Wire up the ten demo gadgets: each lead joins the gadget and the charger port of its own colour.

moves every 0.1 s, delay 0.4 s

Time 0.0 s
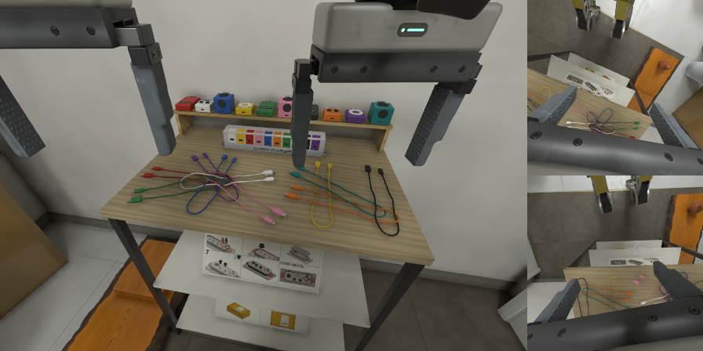C537 R524534294500600500400500497110e593491274 L464528289500600500400500497110e400487258 E499537

hold
R500498500 L500498500
R500491500e500491500 L500491500e500491500
R500483500e500482500 L500483500e500482500
R500477500e500478500 L500477500e500478500
R500474500e499478500 L500474500e501478500
R500475500e499478500 L500475500e501478500
R500478500e500478500 L500478500e500478500
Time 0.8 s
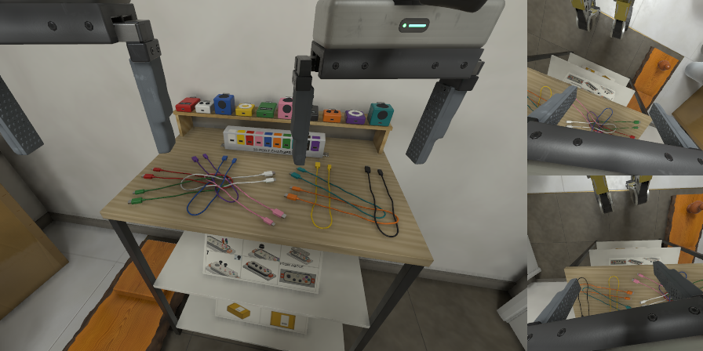C537 R524533294500600500400500497110e593491274 L464527289500600500400500497110e400487258 E499537

R500479500e500478500 L500479500e500478500
R500479500e500479500 L500479500e500479500
R500483500e501481500 L500483500e499480500
R500491500e501486501 L500491500e499485501
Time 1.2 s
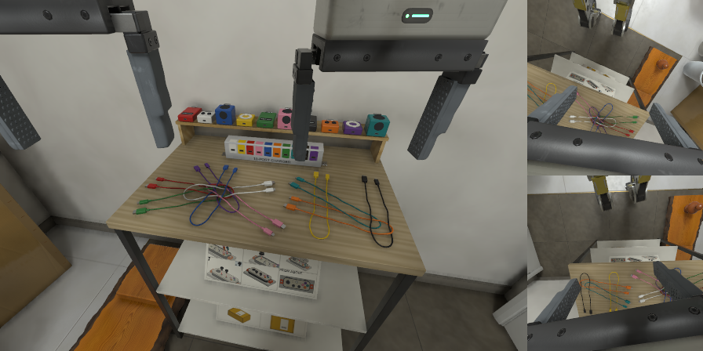C537 R524532294500600500400500497110e592490274 L463526289500600500400500497110e400486258 E499537

hold
hold
hold
hold
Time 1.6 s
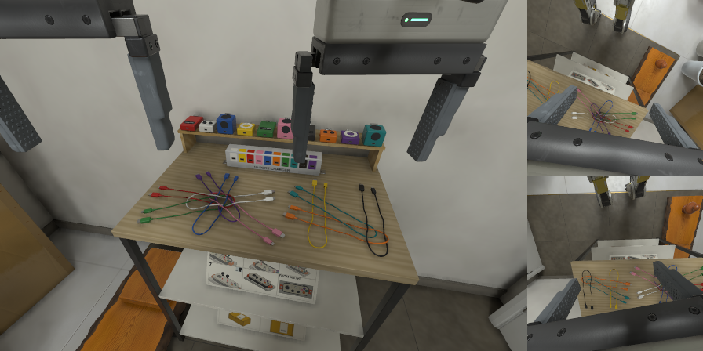C537 R524534294500600500400500497110e593491274 L464528289500600500400500497110e400487258 E499537

hold
B500500495
B500500481
B500500463
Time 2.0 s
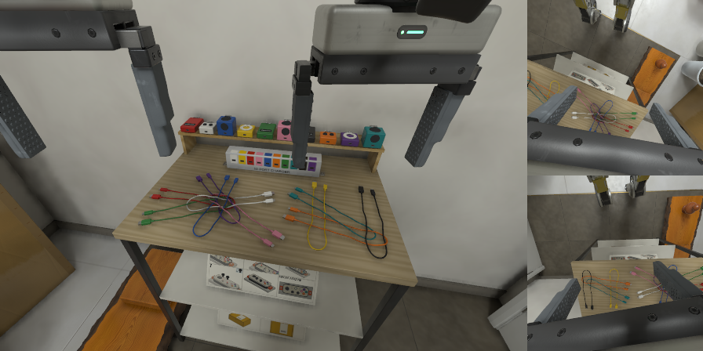C537 R524534294500600500400500497110e593491274 L463528289500600500400500497110e400487258 E499537

L502500500 B500500448
B500500440
R501500500 B500500439
B500500445
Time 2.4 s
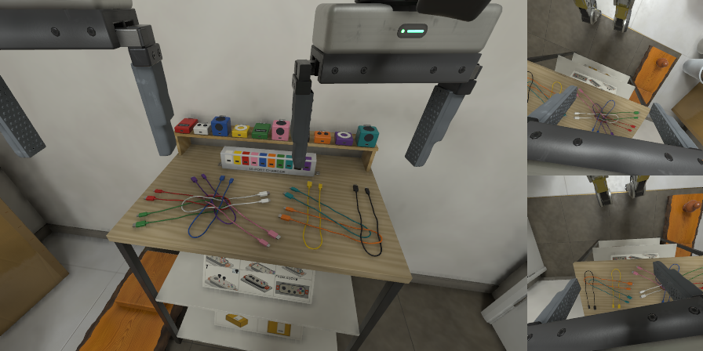C537 R524534294500600500400500497110e593491274 L464528289500600500400500497110e400487258 E499537

B500500458
B500500476
B502500489
R498500500 L498500500 B508500488
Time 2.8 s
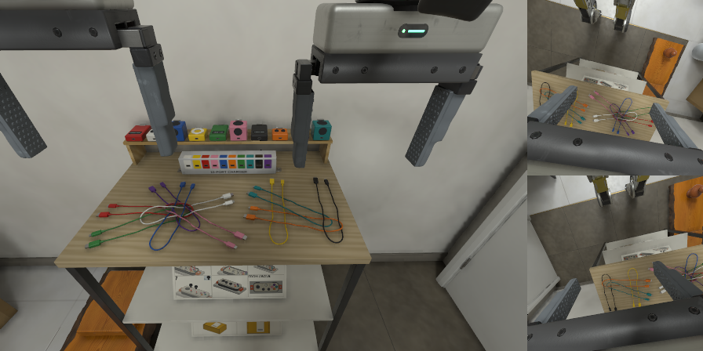C537 R524534294500600500400500497110e593491274 L464528289500600500400500497110e400487258 E499537

B517500474
R501500502 L501500502 B526499458
B534498445
B540498436
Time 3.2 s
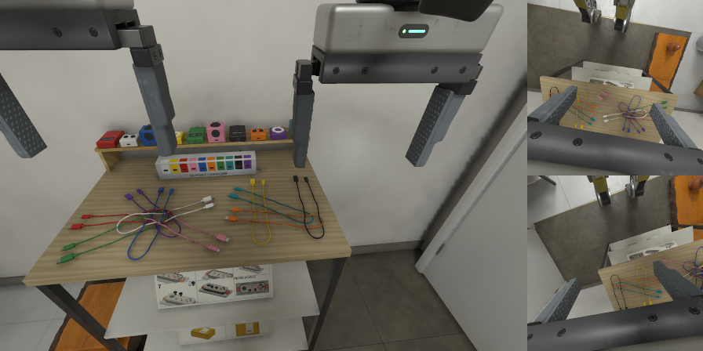C537 R524534294500600500400500497110e593491275 L464528289500600500400500497110e400487259 E499537

L501500501 B543497430
B544497428
B543497429
R501500499 B540498434
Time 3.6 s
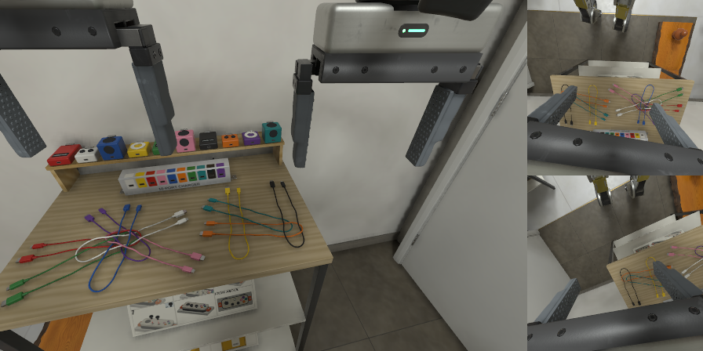C537 R524534294500600500400500497110e593491274 L464528289500600500400500497110e400487258 E499537

B535498443
B528498454
B520499467
B511500482
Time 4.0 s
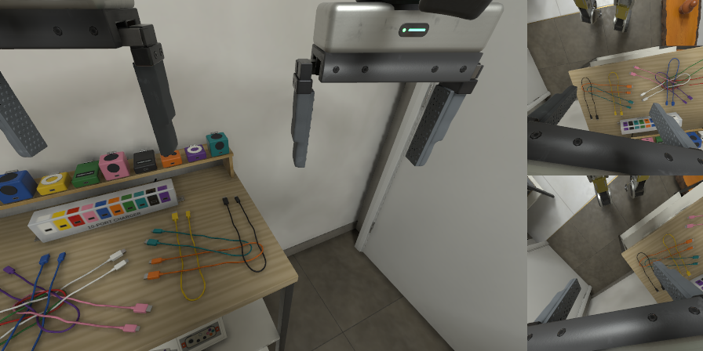C537 R524534294500600500400500497110e593491274 L464528289500600500400500497110e400487258 E499537

L498500498
R498499499
hold
hold
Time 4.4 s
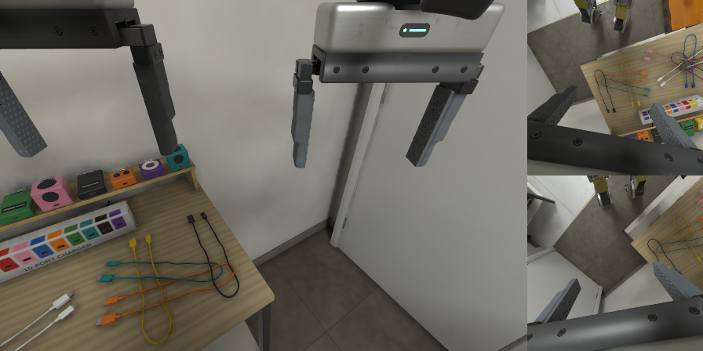C537 R524534294500600500400500497110e593491274 L464528289500600500400500497110e400487258 E499537

hold
hold
hold
E509502
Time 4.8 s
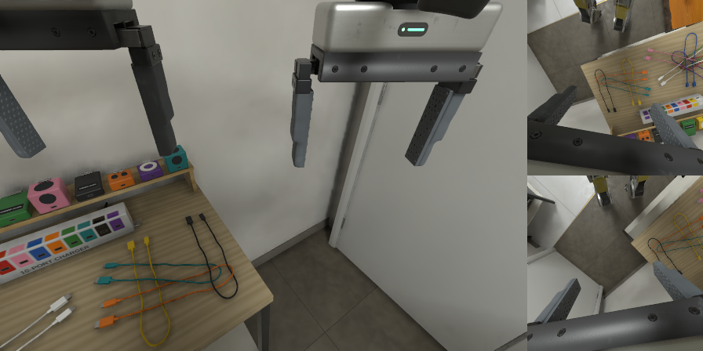C537 R524534294500600500400500497110e593491274 L463528289500600500400500497110e400487258 E499537

E532506
E562512
E585517
E590518
E572515
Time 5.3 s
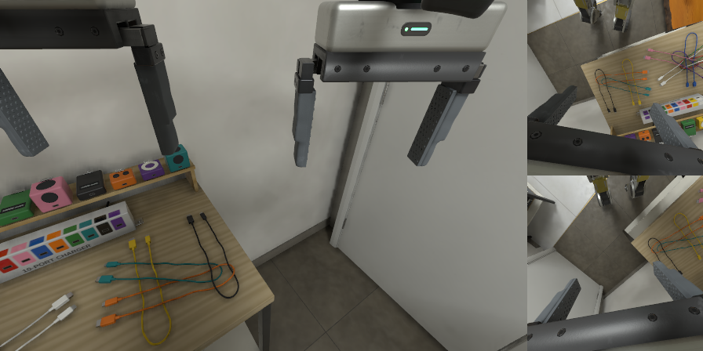C537 R527534293500600500400500501110e595491271 L466528290500600500400500501110e401487262 E501537

hold
hold
hold
hold
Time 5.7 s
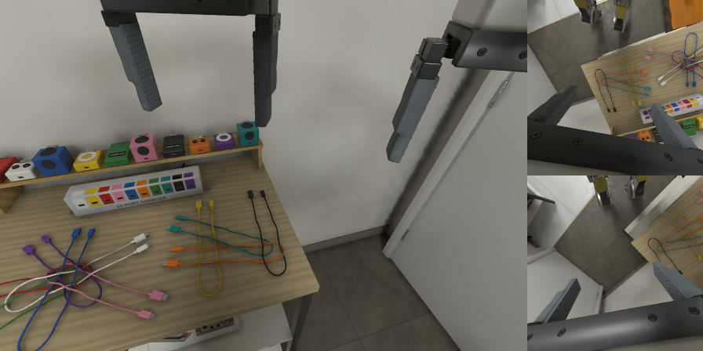C541 R550532280500600500407500536110e606489236 L492526299500600500407500536110e421485295 E521541

hold
hold
hold
hold
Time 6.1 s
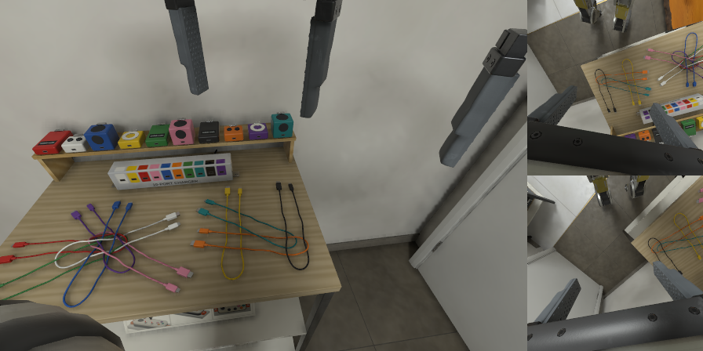C542 R554531277500600500409500542110e606488229 L497525299500600500409500542110e426484300 E525542

L500501501
L501503502
L501505503500500499500
L502507505499500498500e499509507
L502509506499499497500e499514511
L503510508499499497500e498514511
L503512509499499497500e498515510
L503514510499499496500e497518511
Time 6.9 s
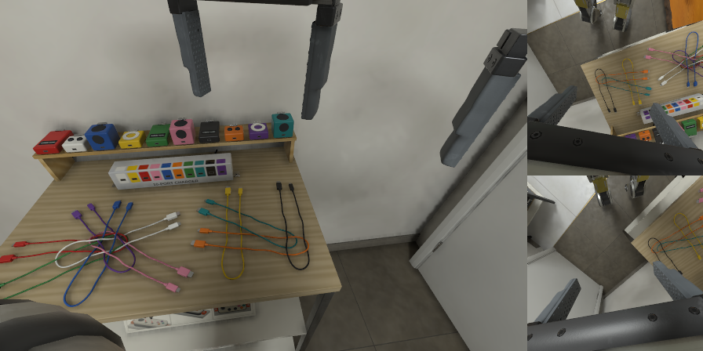C542 R554531277500600500409500542110e606489229 L497527300501600500409501542110e426486301 E525542

L503517511500498496500e496521512
L503519512500497496500e496523512
L504520513499497495500e495526512
L503521514499496494500e492527510
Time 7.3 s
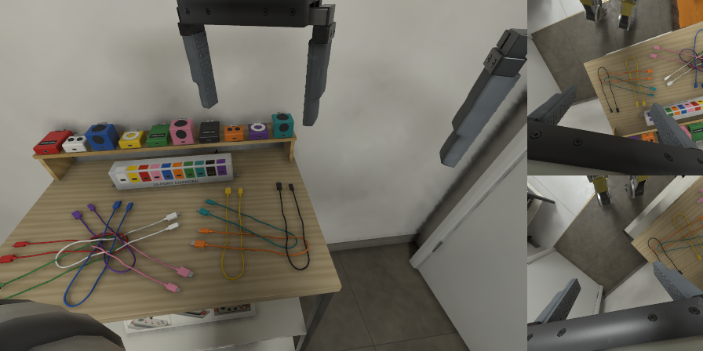C542 R554531277500600500409500542110e606488229 L498532304506600498409506540110e425493306 E525542

L502523515499495494500e492529509
L500525515499495494500e491531507
L499526516500494494500e489532505
L498527517500492495500e488532503
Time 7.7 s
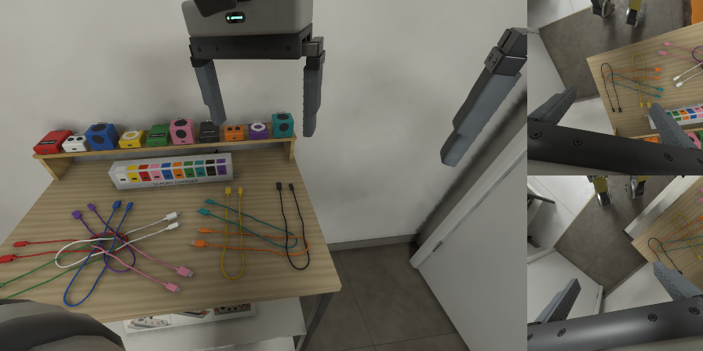C542 R554531277500600500409500542110e606488229 L500540309513599497408513537110e422504311 E525542

L496528517501491495500e487531500
L493530517501491495500e485532497
L490530517501490496500e485532495
Re500500500 L487530517502489497500e483530492
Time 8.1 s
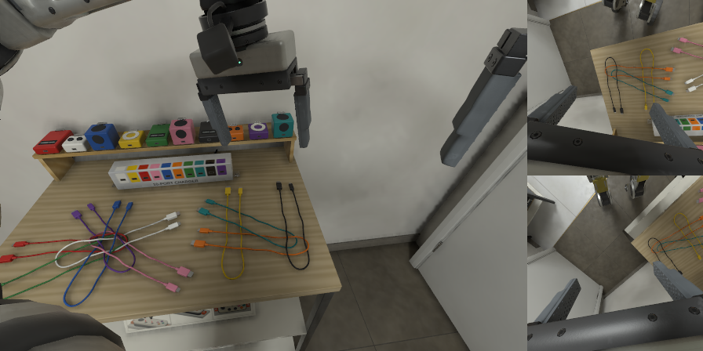C542 R554531277500600500409500542110e606489229 L500551316522598498406521528110e418518313 E525542

L485531517503489497500e482527488
L482530517504489498500e481524486
L479530516504488499500e480520484
L476529515505488501500e481517483
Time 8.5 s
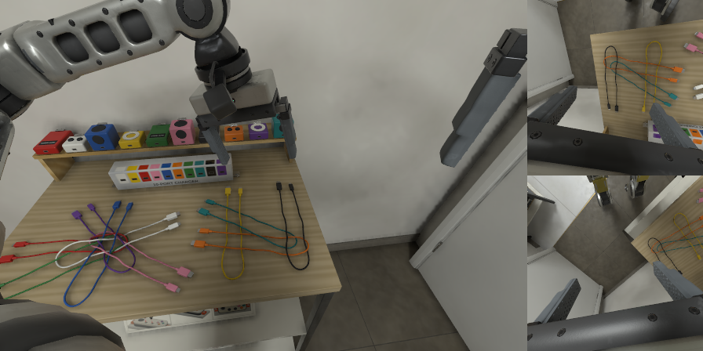C542 R554531277500600500409500542110e606488229 L496564323528596503405527514110e411531311 E525542

L474528513505489502500e481515482
L471526512506490503500e482511481
L470524511506490503500e483507481
L469521509507491504500e484504481
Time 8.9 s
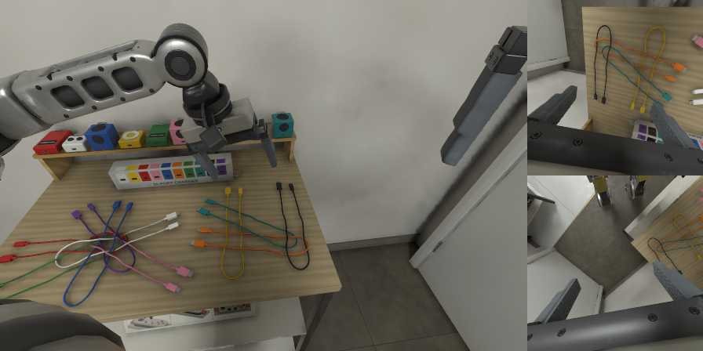C542 R554531277500600500409500542110e606488229 L488577330529595513404529499110e403540305 E525542

L469518508507492505500e485501482
L469516507507493506500e486498483
L471514506508495507500e487494485
L472511504508496507500e489493486
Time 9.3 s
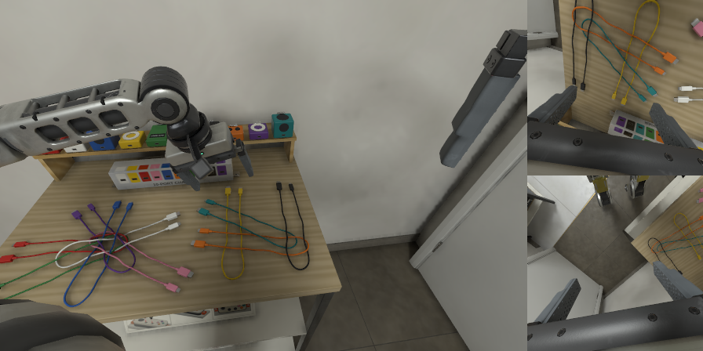C542 R554531277500600500409500542110e606489229 L476588336522594526404526487110e395544296 E525542

L474508504507497507500e491493488
L476506503507498507500e492492489
L479505503507499506500e493490490
L482504502506500506500
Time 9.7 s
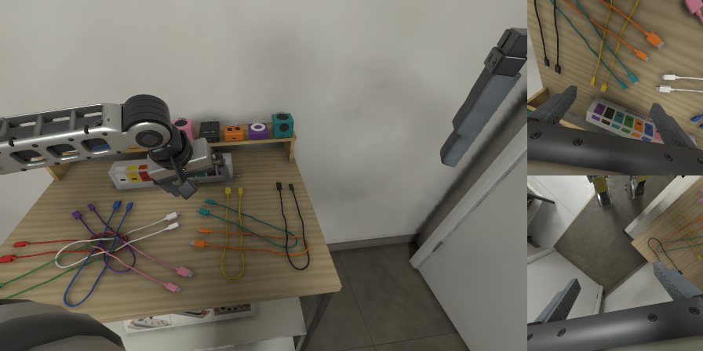C542 R554531277500600500409500542110e606489229 L462595338510592538404518481110e390542289 E525542

L484502502506501506500
L487501501505501506500
L489500501504502505500
L491500501504502504500
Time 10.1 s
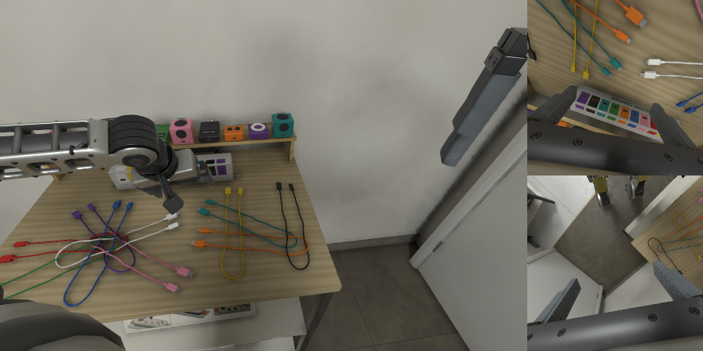C542 R554531277500600500409500542110e606488229 L453597340500588547403511480110e387538285 E525542

L493500501504502504500
L496500500503502503500
L496499500502501503500
L497499500502501502500
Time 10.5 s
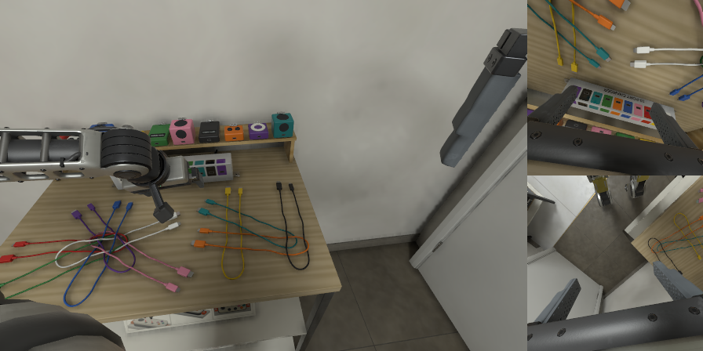C542 R554531277500600500409500542110e606488229 L447597340495584554402505483110e385533284 E525542

L498500500501501501500
Le501496502
hold
hold
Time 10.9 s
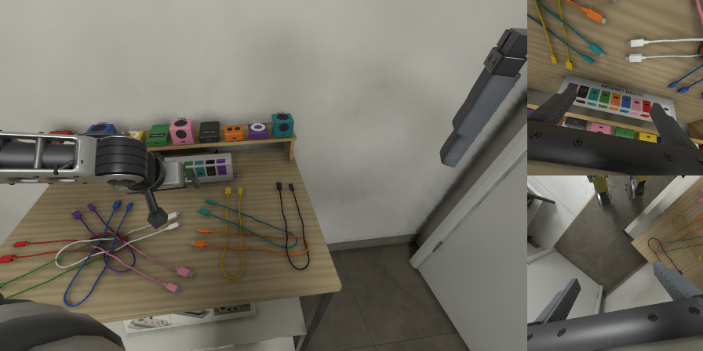C542 R554531277500600500409500542110e606488229 L445597340492581558401501485110e385532283 E525542

hold
hold
L491499509500501500460e501484499
L481498518499502500460e501470497
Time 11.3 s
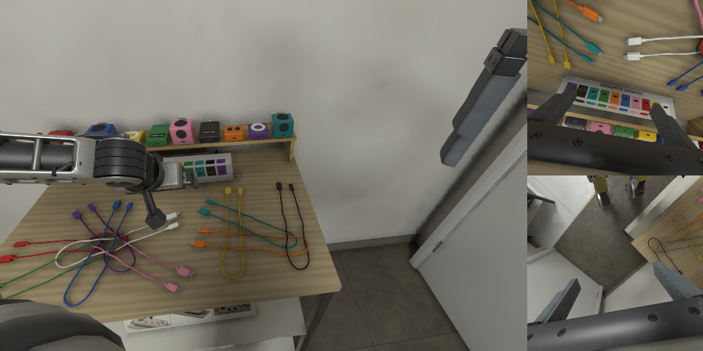C542 R554531277500600500409500542110e606488229 L445597340492581558401500486110e385531283 E525542

L471498527498503500460e503464496
L464497533498503500460
L458498534498503500470
L455499530497504500500
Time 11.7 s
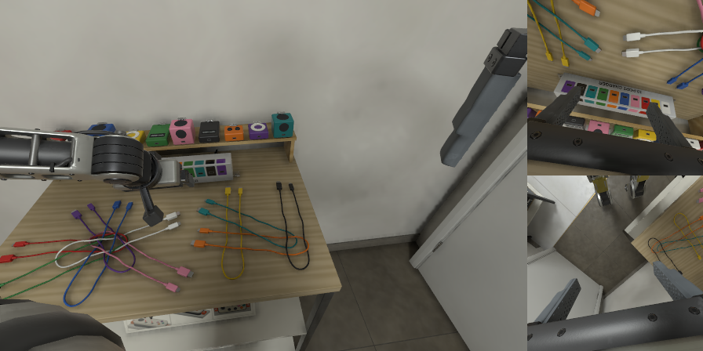C542 R554531277500600500409500542110e606488229 L441597344493581558401500487070e385525282 E525542

L452503518497504500500
L450507504497504499500
L452512489497505499500
L457517480498505500500
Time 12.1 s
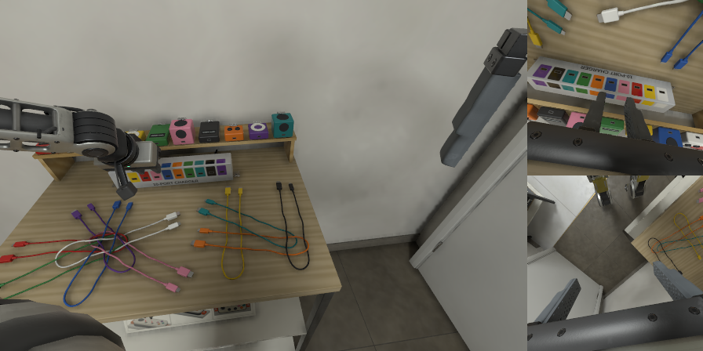C542 R554531277500600500409500542110e606488229 L423596358496584555400500492029e387513280 E525542

L467524479498503500500
L477529484498502500500
L488526491
L495519496
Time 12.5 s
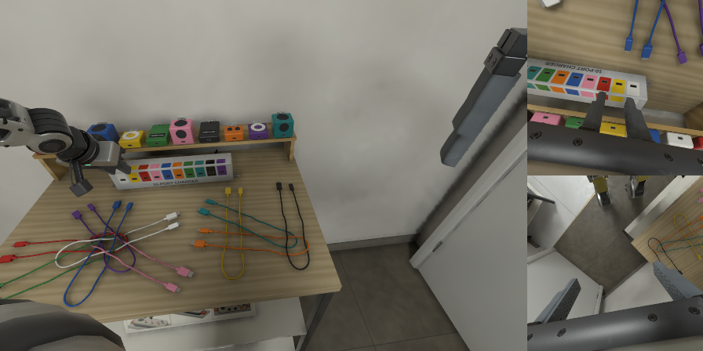C542 R554531277500600500409500542110e606488229 L403601355500586551400500499029e389503278 E525542

L499509499
L500503500
hold
hold
